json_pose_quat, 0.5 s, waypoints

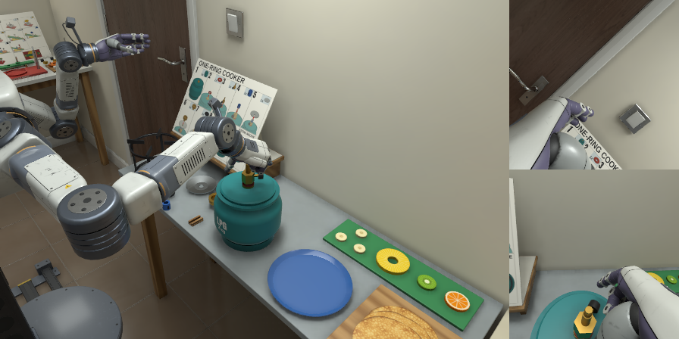R 538 -450 250, 21 39 -90, 89 -46 0, 72, tips 15 -12 123, 15 105 124, 7 44 74, -10 40 66, -21 39 60. L 544 86 458, 66 -75 -3, -75 -66 -8, 96, tips 15 12 123, 21 -106 124, 4 -106 125, -13 -107 122, -28 -104 102. Base. Camera -53 -1090 820, 57 60 -56, 73 -68 2
{"right": {"position": [0.538, -0.450, 0.250], "rotation": [0.117, -0.832, -0.506, -0.196], "gripper": 0.072, "thumb": [0.015, -0.012, 0.123], "index": [0.015, 0.105, 0.124], "middle": [0.007, 0.044, 0.074], "ring": [-0.010, 0.040, 0.066], "little": [-0.021, 0.039, 0.060]}, "left": {"position": [0.544, 0.086, 0.458], "rotation": [0.261, 0.642, -0.318, 0.647], "gripper": 0.096, "thumb": [0.015, 0.012, 0.123], "index": [0.021, -0.106, 0.124], "middle": [0.004, -0.106, 0.125], "ring": [-0.013, -0.107, 0.122], "little": [-0.028, -0.104, 0.102]}, "base": [0.000, 0.000, 0.000]}

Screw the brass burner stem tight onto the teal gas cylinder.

{"right": {"position": [0.570, -0.468, 0.329], "rotation": [0.037, -0.819, -0.561, -0.115], "thumb": [0.015, -0.012, 0.122], "index": [0.015, 0.106, 0.124], "ring": [-0.010, 0.041, 0.065]}, "left": {"position": [0.543, 0.086, 0.458]}}
